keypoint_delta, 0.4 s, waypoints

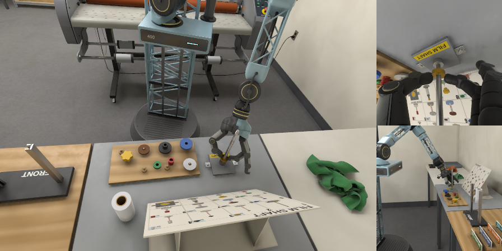R 223 645 401, -17 84 -52, 92 -6 -40, 23, tips 0 -26 158, 30 94 177, 0 20 160, -30 95 176. Base. Camera 701, 8 75 65, 99 -11 0

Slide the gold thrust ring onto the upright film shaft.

R499520501516500492489501505t500505498i500501500m500492496r500500500 B500500500
